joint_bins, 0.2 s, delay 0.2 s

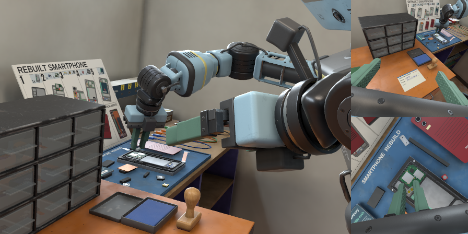R joints 126 23 -110 76 -98 81 107, 639 -196 62, 21 -26 -94, -79 -61 -1, 16. L joints 20 56 59 119 -67 91 -32, 370 445 289, 64 -64 -42, -74 -66 -13, 110. Torso joints 399. Base. Camera 340 923 419, 17 -96 -22, -97 -20 10

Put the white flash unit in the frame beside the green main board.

128 127 125 130 128 123 122 28 128 128 128 128 128 128 128 255 128 128 128 128
